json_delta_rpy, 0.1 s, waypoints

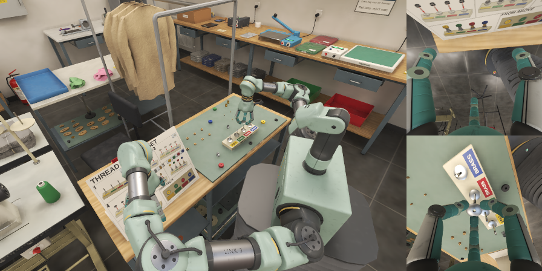R 330 -479 911, 1 0 -100, -9 100 0, 26, tips 0 -20 146, 18 10 146, -19 11 146. L 516 213 1006, 0 0 -100, 0 -100 0, 142, tips 0 82 147, 71 -41 147, -71 -41 147. Base. Camera 181 517 1664, 29 -70 -66, -93 -36 -3

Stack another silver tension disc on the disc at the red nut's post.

{"right": {"position": {"x": -4.6, "y": -2.6, "z": -12.4}, "rotation": {"roll": 0.0, "pitch": 0.3, "yaw": 0.1}, "grip": 0.08, "thumb": {"thumb_x": 0.0, "thumb_y": 4.6, "thumb_z": -2.1}, "index": {"index_x": -6.9, "index_y": -3.7, "index_z": -2.9}, "middle": {"middle_x": 7.7, "middle_y": -3.8, "middle_z": -3.3}}, "left": {"position": {"x": 0.4, "y": 0.2, "z": -0.2}, "rotation": {"roll": -0.1, "pitch": 0.0, "yaw": 0.0}}, "base": {"forward": -0.2, "left": 0.1, "turn_left": 0.0}}
